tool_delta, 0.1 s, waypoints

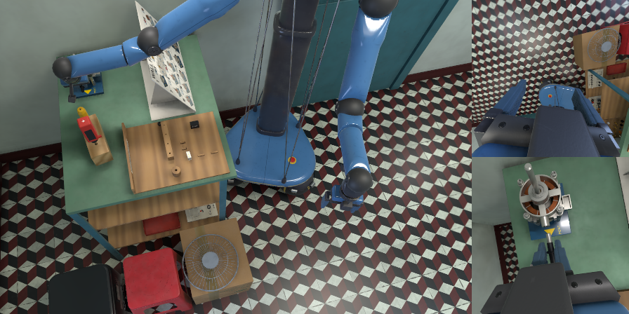R -579 1240 961, -10 91 41, 97 0 25, 19. L 411 1236 453, 0 100 0, -99 0 15, 94. Base. Camera 1356, 4 89 46, 100 -4 0

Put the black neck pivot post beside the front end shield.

R510499496501500499481 L500500500 B500500500
